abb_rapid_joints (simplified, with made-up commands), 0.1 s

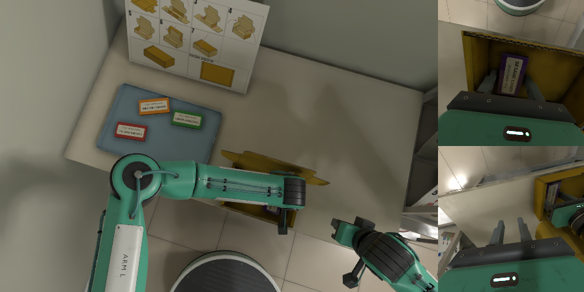R joints 47 37 -51 123 53 -103 65, 516 -146 962, 24 10 -96, 0 99 10, 30. L joints 81 19 -107 93 79 -70 78, 548 23 837, 0 0 -100, 0 100 0, 63. Torso joints 679. Base. Camera 443 180 1798, 21 6 -98, 30 -95 1
T_ROB_R: MoveAbsJ [46.8,36.8,-51.5,122.5,53.2,-103.0,65.4], v10, fine, tool0;
T_ROB_R: g_MoveTo 30.3;
T_ROB_L: MoveAbsJ [81.0,18.6,-107.2,93.3,79.3,-70.4,78.0], v10, fine, tool0;
T_ROB_L: g_MoveTo 63.5;
Set_torso [679.0];
Set_base [0.0,0.0,0.0];

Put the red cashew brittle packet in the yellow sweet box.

T_ROB_L: MoveAbsJ [82.2,19.2,-106.3,94.5,80.2,-71.7,78.3], v80, fine, tool0;
Set_base [0.0,-0.1,0.0];
